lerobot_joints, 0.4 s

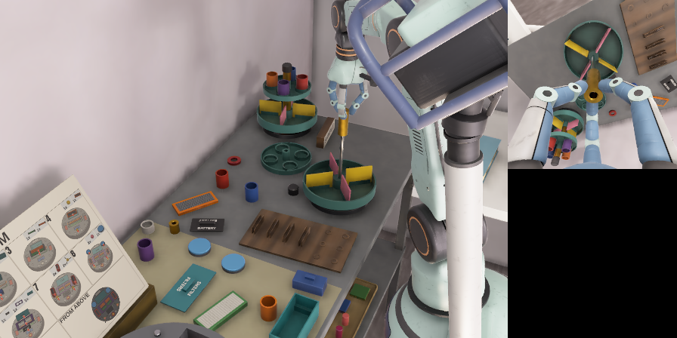R joints 55 4 99 8 72 -88, 249 -339 278, -1 0 -100, 87 50 -1, 21, tips 0 -16 147, 17 9 146, -18 10 146. Torso joints 222. Base. Camera -8 947 1025, 30 -76 -58, -94 -35 -3
{"j1.pos": 55.5, "j2.pos": 4.4, "j3.pos": 98.8, "j4.pos": 8.2, "j5.pos": 71.6, "j6.pos": -87.7, "grip.pos": 15, "thumb_x.pos": 0.0, "thumb_y.pos": -15.9, "thumb_z.pos": 146.8, "index_x.pos": 16.6, "index_y.pos": 8.7, "index_z.pos": 146.4, "middle_x.pos": -17.8, "middle_y.pos": 9.8, "middle_z.pos": 146.3, "t1.pos": 222.0, "forward.pos": 0.0, "left.pos": 0.0, "turn_left.pos": 0.0}

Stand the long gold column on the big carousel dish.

{"j1.pos": 55.3, "j2.pos": 4.7, "j3.pos": 99.8, "j4.pos": 8.2, "j5.pos": 70.3, "j6.pos": -87.8, "grip.pos": 4, "thumb_x.pos": 0.0, "thumb_y.pos": -8.7, "thumb_z.pos": 143.7, "index_x.pos": 9.6, "index_y.pos": 2.7, "index_z.pos": 142.4, "middle_x.pos": -12.3, "middle_y.pos": 4.9, "middle_z.pos": 143.3, "t1.pos": 222.0, "forward.pos": 0.0, "left.pos": 0.0, "turn_left.pos": 0.0}
